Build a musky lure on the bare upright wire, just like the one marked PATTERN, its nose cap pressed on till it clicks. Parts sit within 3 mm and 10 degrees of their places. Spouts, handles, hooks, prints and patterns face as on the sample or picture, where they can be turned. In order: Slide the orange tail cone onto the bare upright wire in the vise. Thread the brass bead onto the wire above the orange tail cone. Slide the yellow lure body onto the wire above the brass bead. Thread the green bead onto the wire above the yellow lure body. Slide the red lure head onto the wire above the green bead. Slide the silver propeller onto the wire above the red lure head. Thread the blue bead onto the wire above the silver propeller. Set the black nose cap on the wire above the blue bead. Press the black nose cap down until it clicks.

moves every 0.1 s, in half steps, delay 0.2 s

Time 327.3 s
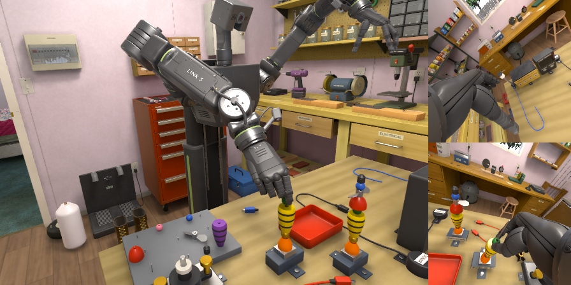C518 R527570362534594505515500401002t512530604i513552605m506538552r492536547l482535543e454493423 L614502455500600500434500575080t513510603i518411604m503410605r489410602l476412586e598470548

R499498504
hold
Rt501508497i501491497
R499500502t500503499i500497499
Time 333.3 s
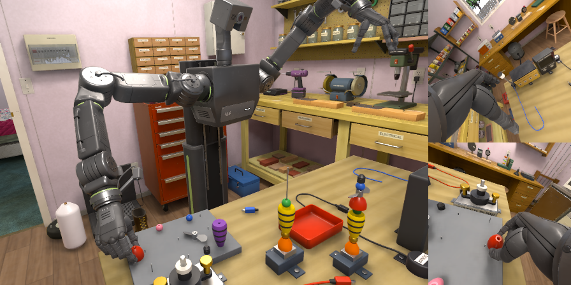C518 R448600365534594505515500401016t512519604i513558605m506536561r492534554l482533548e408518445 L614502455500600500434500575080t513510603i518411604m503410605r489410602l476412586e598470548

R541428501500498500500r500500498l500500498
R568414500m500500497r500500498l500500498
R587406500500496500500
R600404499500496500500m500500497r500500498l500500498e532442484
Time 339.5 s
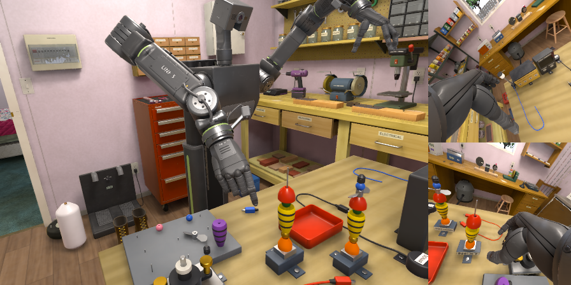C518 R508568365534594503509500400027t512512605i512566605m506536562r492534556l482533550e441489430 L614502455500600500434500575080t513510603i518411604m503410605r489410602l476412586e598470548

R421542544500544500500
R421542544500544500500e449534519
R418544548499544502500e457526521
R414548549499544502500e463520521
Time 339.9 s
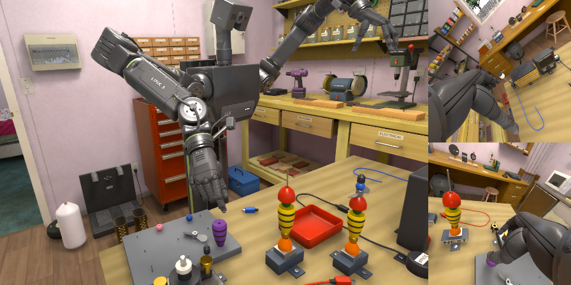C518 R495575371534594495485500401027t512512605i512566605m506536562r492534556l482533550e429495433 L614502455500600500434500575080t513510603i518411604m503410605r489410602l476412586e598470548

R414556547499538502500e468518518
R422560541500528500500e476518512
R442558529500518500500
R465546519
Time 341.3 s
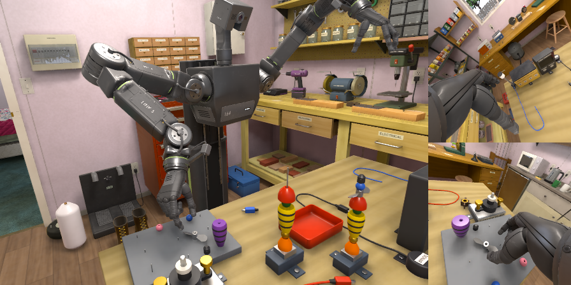C518 R475592381531594484456500410027t512512605i512566605m506536562r492534556l482533550e420503437 L614502455500600500434500575080t513510603i518411604m503410605r489410602l476412586e598470548

R519524491t500505500i500494500
R516524494t500504500
R511526497t500504500
R506522500t500505499i501495499r500500499
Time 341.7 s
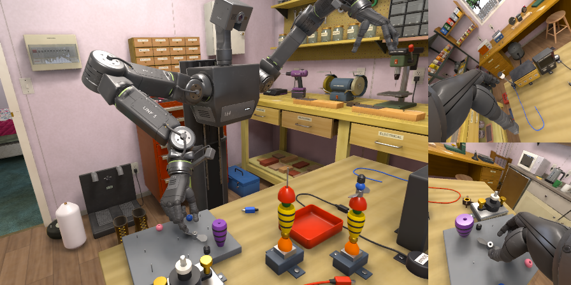C518 R477594380530594485456500410019t513517605i512560605m506536562r492534556l482533550e419509435 L614502455500600500434500575080t513510603i518411604m503410605r489410602l476412586e598470548

R501520502t500502500i500499500r501500500
Rr501500500
R499508502i500502500r500500501
Ri500501500r499500500
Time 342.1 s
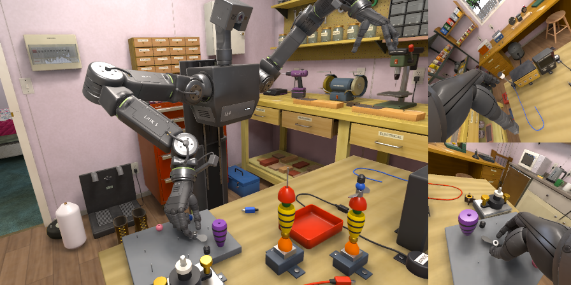C518 R479598379530594485456500410011t513522604i513555605m506536562r492534555l482533550e419515433 L614502455500600500434500575080t513510603i518411604m503410605r489410602l476412586e598470548

hold
hold
hold
Rt500506500i500495500
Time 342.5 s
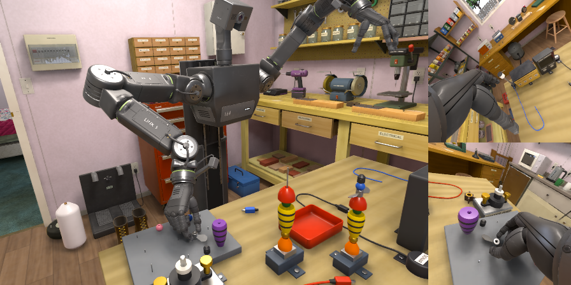C518 R479600379530594485456500410013t513522605i513557605m506536562r491534555l482533550e418517433 L614502455500600500434500575080t513510603i518411604m503410605r489410602l476412586e598470548

hold
Ri500495500
Rt500505500i501495500
Rt500505500i501495500
Rt500505500i501495500
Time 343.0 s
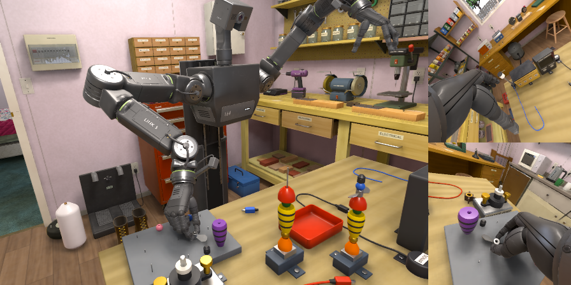C518 R479600379530594485456500410005t513527605i513552605m506536562r491534555l482533550e418517433 L614502455500600500434500575080t513510603i518411604m503410605r489410602l476412586e598470548

Rt500503499i500497499
Rt501507497i501493497m500500499r500500499l500500499
Rt501511495i502488495m500500497r500500497l501500498
Rt501512496
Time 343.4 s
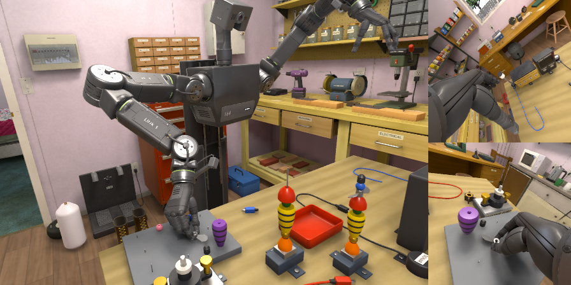C518 R479600379530594485456500410002t513529605i513550606m506536562r491534555l482533550e418517433 L614502455500600500434500575080t513510603i518411604m503410605r489410602l476412586e598470548

R501486504t501512496m500500497l501500498
R501468504m500500497r500500498l501500498
R508440508500494500500r500500498e512432508
R518412517500484500500m500500497r500500498l500500498e517402519
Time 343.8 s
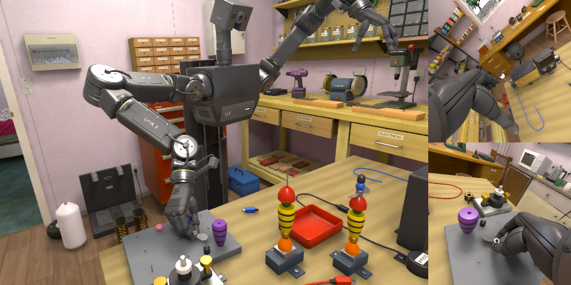C518 R479599379530594485456500410000t512530604i514549605m506537559r491534553l482533548e418517433 L614502455500600500434500575080t513510603i518411604m503410605r489410602l476412586e598470548

R528396527500472500500e520382533
R533388532500462500500m500500497r500500498l500500498e521380545
R535392533500458500500e521386552
R535398533500454500500e524394556
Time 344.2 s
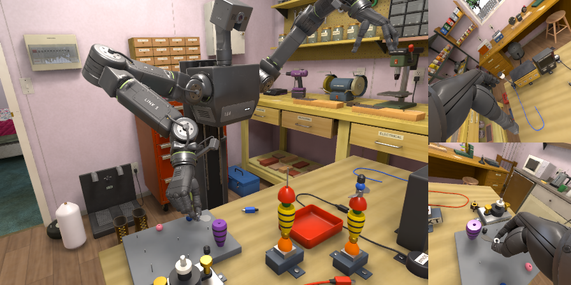C518 R481586382531594488464500407000t512530604i514549605m506537556r492533551l482533546e420504436 L614502455500600500434500575080t513510603i518411604m503410605r489410602l476412586e598470548

R534404528500454500500t502512496m500501499r500501498l500501499e532398557
R535408522500454500500e541404555
R539410517500454500500e549412549
R542414507500452500500e567414544
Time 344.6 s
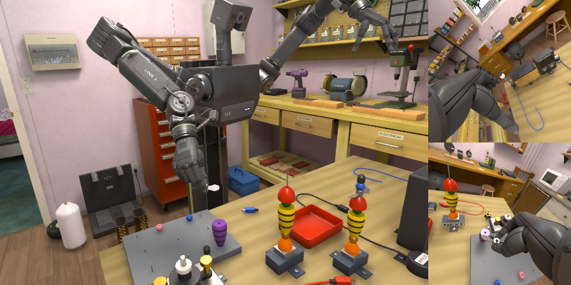C518 R487571386533594496488500401001t512530604i514549605m506537554r492534549l482534544e424486444 L614502455500600500434500575080t513510603i518411604m503410605r489410602l476412586e598470548

R544422500502456499500e590414536
R543434487498462499500e562450515
R543442479497466497500e490512491
R545450471497468497500e433570467
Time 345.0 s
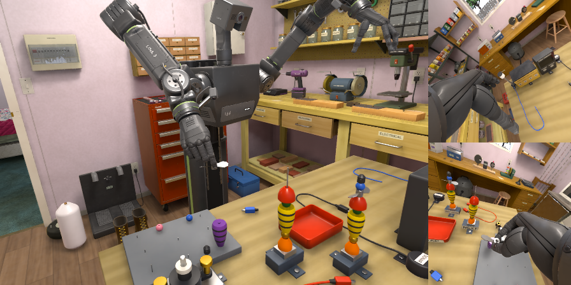C518 R493558388532595506512502401001t513530604i514549605m506538553r492534548l482534544e433472452 L614502455500600500434500575080t513510603i518411604m503410605r489410602l476412586e598470548

R548452462501462498500t502511496m500500499r500501499l500501499e421606442
R556454449500458500500e447616421
R566458433500454500500e487610407
R574466423500456500500e525590403
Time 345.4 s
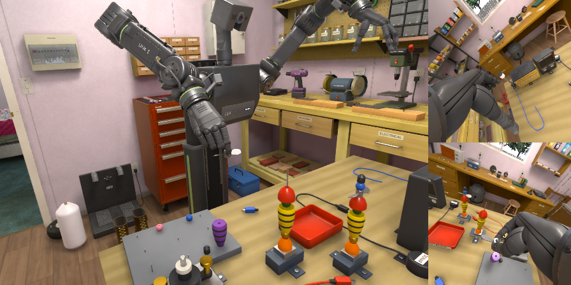C518 R500550383531594510530500405001t513530604i514549605m506538553r492535548l482535543e429477449 L614502455500600500434500575080t513510603i518411604m503410605r489410602l476412586e598470548

R577474420501462498500e558562410
R579482425501472498500
R580494437
R578504453499492498500
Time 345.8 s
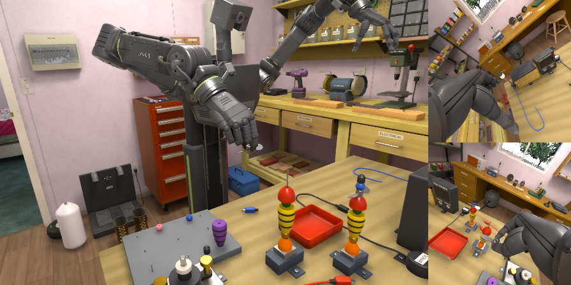C518 R512545371528594518551501414001t513530604i514549605m506538552r492535547l482535543e430492434 L614502455500600500434500575080t513510603i518411604m503410605r489410602l476412586e598470548

R569514468
R556518478
R536518489
R519514497
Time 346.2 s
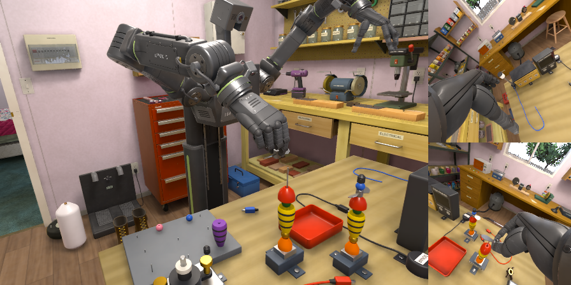C518 R523545363528594519556501417001t513530604i514549605m506538552r492535547l482535543e443494426 L614502455500600500434500575080t513510603i518411604m503410605r489410602l476412586e598470548

hold
R501502502498500499500
hold
hold
